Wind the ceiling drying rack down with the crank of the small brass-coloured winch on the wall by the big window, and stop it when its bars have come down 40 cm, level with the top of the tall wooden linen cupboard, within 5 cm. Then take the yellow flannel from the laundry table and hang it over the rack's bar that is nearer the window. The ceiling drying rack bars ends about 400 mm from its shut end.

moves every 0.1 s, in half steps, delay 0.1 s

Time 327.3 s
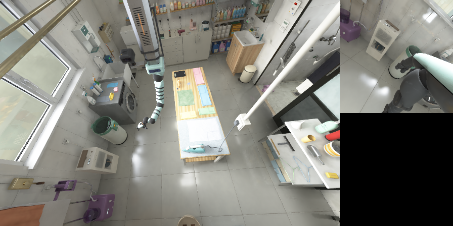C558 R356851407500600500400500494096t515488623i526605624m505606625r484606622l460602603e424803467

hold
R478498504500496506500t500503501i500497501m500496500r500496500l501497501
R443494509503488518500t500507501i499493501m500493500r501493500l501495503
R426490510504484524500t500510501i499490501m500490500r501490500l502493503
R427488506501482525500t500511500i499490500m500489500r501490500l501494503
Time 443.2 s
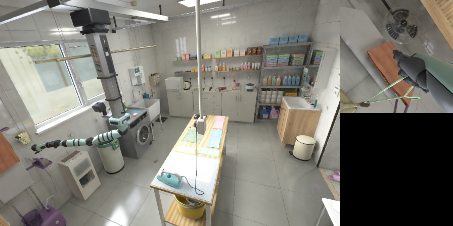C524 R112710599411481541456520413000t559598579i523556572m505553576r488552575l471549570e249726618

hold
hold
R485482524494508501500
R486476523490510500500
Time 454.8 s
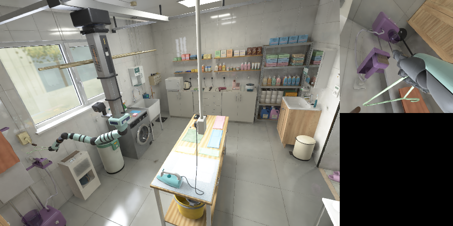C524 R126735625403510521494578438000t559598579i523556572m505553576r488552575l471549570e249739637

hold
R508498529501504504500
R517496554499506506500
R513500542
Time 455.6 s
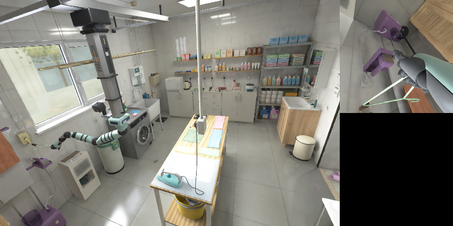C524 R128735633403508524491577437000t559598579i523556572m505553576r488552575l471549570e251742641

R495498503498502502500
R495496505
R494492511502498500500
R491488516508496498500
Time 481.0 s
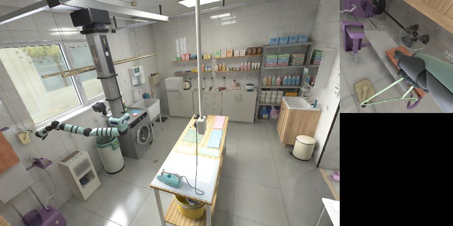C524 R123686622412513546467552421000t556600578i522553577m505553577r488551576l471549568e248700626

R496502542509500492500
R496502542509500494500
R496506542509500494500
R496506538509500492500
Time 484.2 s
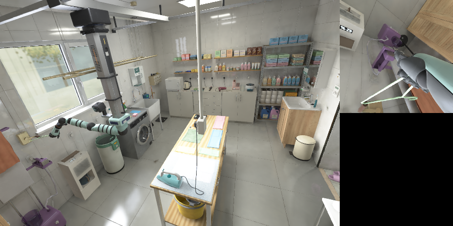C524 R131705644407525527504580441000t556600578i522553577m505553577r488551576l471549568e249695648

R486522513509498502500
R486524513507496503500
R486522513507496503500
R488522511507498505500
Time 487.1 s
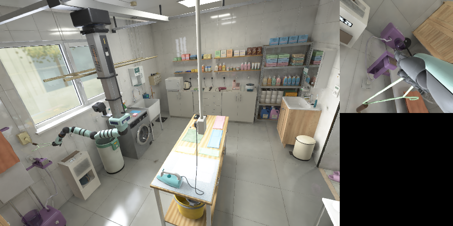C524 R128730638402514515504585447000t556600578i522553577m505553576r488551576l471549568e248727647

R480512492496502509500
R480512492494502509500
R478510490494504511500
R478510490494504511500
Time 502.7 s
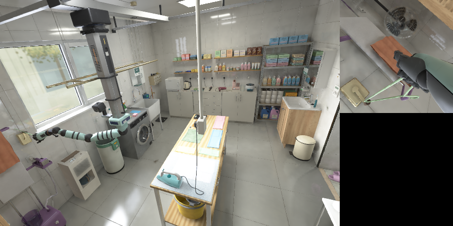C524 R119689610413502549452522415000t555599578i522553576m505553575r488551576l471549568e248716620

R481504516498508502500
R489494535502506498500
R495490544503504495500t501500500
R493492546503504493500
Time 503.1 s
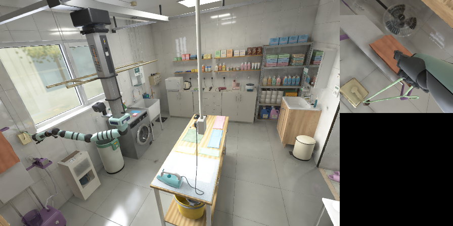C524 R119689611413502550452523415000t557599579i522553576m505553575r488551576l471549568e248717620

R491492545503504493500t501500500
R491494547505506493500
R492496549504506491500
R491498547504506491500
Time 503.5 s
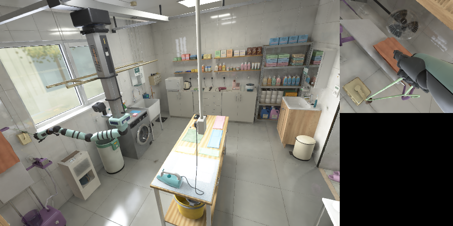C524 R122688615412505548455528415000t558599579i522553576m505554575r488551576l471549568e247716623

R486500540
Ri500499499
Rm500499499
Rt499500500
R481504526498510498500
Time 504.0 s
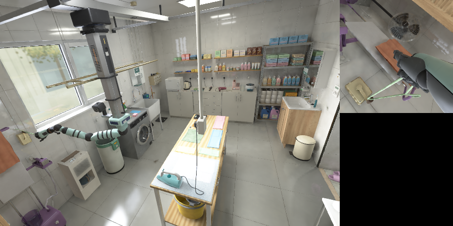C524 R122687617412506547457530415000t557599579i522553576m505554576r488552576l471549568e247716625

R477506515495510503500
R470508504493512508500
R469512498493512508500
R469510498493512508500
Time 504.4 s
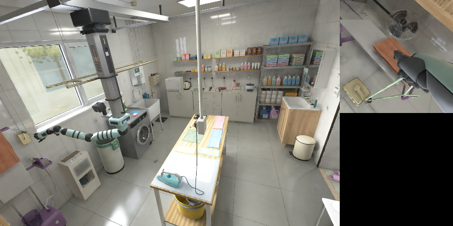C524 R120688613412503548454525415000t557599579i522552576m505553575r488551576l471549568e247717622

R471510500496510509500
R474510501498510509500
R477508507497508507500t501500500
R480502512
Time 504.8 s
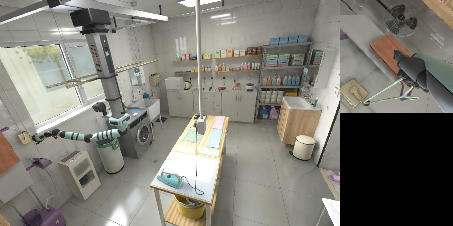C524 R118690609414500550451521415000t557599579i522552575m505553575r488551575l471549568e248716618

R483500518t502499500
hold
hold
Rt501500500
hold
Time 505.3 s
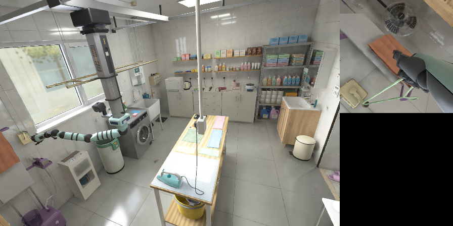C524 R117691608414500551451520415000t559598579i522552575m505553575r488551575l471549568e248715618

Rt501500500
hold
R485498524
hold
R485496528
R488496529t501499501
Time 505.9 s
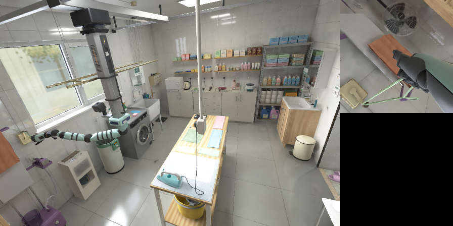C524 R117691608414500550451520415000t560598579i522552575m505553575r488551575l471549568e248715618

R489494533502504500500
R489494535502504498500
R492490539501504496500
R493490544503504495500
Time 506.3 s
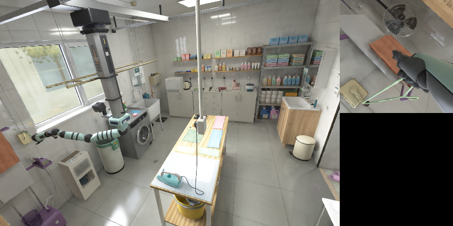C524 R119690610413502550452522415000t560597579i522552575m505553575r488551575l471549568e248716619

R493492546503506495500
R491494547503506493500
R491494547502504491500
R489496547503504493500
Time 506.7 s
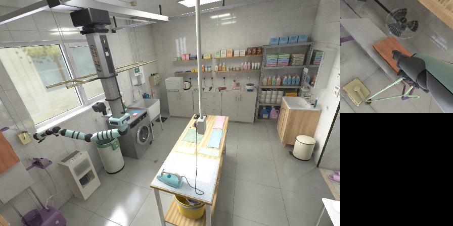C524 R121688614413505548455527415000t560597580i522552576m505553575r488551576l471549568e247716623

R486500540503506495500t499501499
R482502532
hold
hold
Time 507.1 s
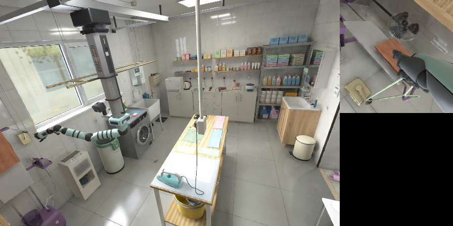C524 R122688616412505547456529415000t560598579i522552576m505553575r488551576l471549568e247716624

R476504513495510503500t499500500
R471508500493510508500
R473512498501506506500
R480512504508500500500
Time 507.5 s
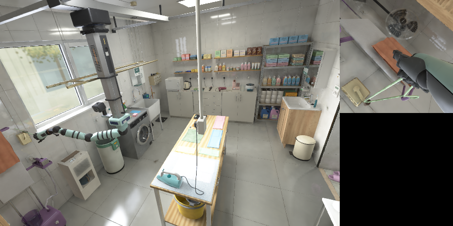C524 R120689612412503548455527415000t559598579i522552576m505553575r488551576l471549568e247716622

R488506513513496495500
R494502520517492492500
R501500522518490490500
R506498519518490490500t501500500
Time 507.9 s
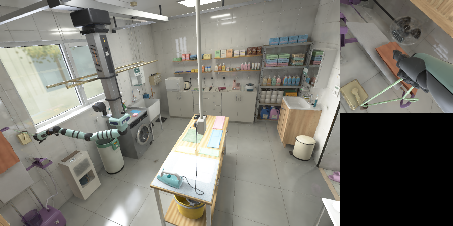C524 R120690614409503541464541416000t559598579i522552575m505553575r488550575l471549568e247715625

R508498509515494493500
R507500496509496496500
R505500487502498500500t501499500
R501498485498500500500i500500499
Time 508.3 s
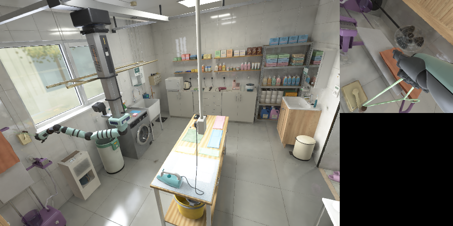C524 R122690613408504539467546418000t560598579i522552576m505553575r488551575l471549568e247714626

R500498490498500500500
R500498498
hold
hold
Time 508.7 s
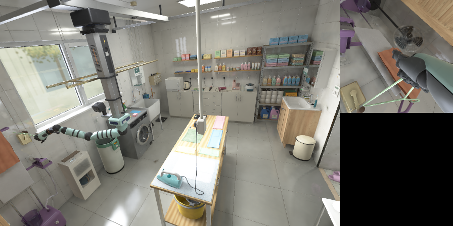C524 R122690612408504539467545417000t560597579i522552576m505553575r488551575l471549568e247714625

R500500502495504503500
R499502506491508504500
R499502504495506503500
R496500503
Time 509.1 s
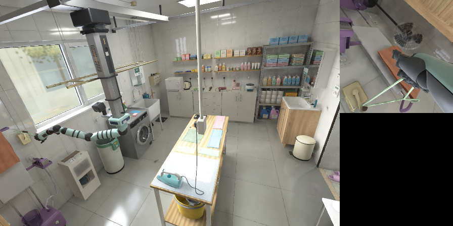C524 R122690613409503542463541417000t560597579i522552576m505553575r488551575l471549568e247716624

hold
R496500503
R495498505498502500500
R493498508496502503500
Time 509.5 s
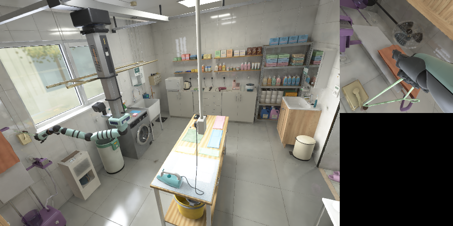C524 R121690614410504543462541417000t560597579i522552576m505553575r488551575l471549568e247715624

R493498506495502505500
R491498506493506506500
R487496505491508508500
R482496502488510511500
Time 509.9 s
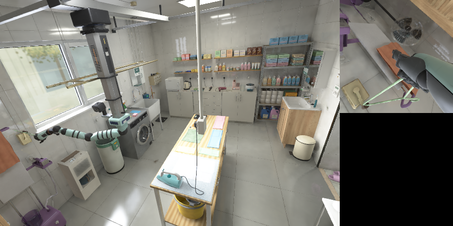C524 R120690613411502545458535416000t560597579i522552575m505553575r488551575l471549568e247716623

R480498500486512511500
R476498501484514512500
R476498503484514512500
R479498508488512509500
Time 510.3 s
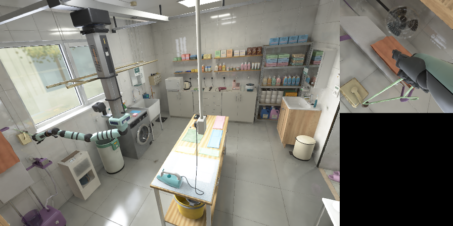C524 R118690609414501551451521416000t560597579i522552575m505553575r488551576l471549568e248715618

R487494525496508503500
R496490542505502495500
R500490547507500492500
R497490546505502493500
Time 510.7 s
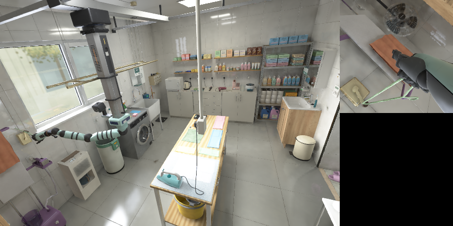C524 R119688612414503550452523416000t560597579i522552575m505553575r488551576l471549568e247715620

R495490542505504493500
R493492544505504493500
R493494546505502493500
R495496544505502493500
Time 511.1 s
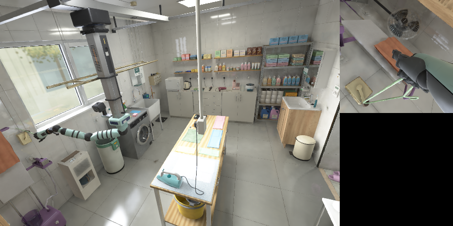C524 R122687617413507549455530416000t560597579i522552575m505553575r488551576l471549568e247714624

R491496535
R485498526502506500500
hold
hold
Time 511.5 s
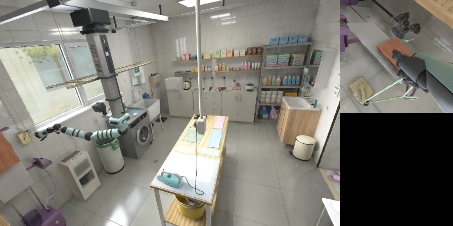C524 R122687618413508549456531416000t560597579i522552575m505553575r488551576l471549568e247713625

hold
hold
R490502533504502497500
R495502542507502494500
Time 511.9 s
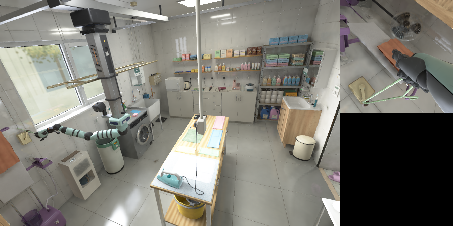C524 R122687619413509548457532416000t560597579i522552575m505553575r488551576l471549568e247713626

R493500546509502492500
R493502542508500490500
R493502544510500490500
R493504544511500492500
